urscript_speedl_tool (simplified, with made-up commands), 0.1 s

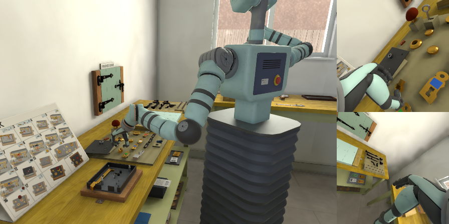R 496 63 1626, 0 100 -1, -60 0 80, 81, tips 13 -10 103, 18 89 104, 3 90 105. L -214 454 1009, 3 100 -1, 96 -3 -28, 17, tips 14 -19 90, 14 -60 92, 5 -37 62. Base. Camera 478, 1 27 96, 100 -2 0

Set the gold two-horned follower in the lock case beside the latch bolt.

right: speedl(in_tool([0.000, 0.000, 0.000, 0.00, 0.00, 0.00]), a=5)
right: rq_move(0)
right: set_thumb([0.000, 0.000, 0.000])
right: set_index([0.000, 0.000, 0.000])
right: set_middle([0.000, 0.000, 0.000])
left: speedl(in_tool([0.001, -0.003, 0.061, 0.00, 0.00, 0.00]), a=5)
left: rq_move(201)
left: set_thumb([0.000, 0.000, 0.000])
left: set_index([0.000, 0.000, 0.000])
left: set_middle([0.000, 0.000, 0.000])
set_base([0.000, 0.000, 0.00])
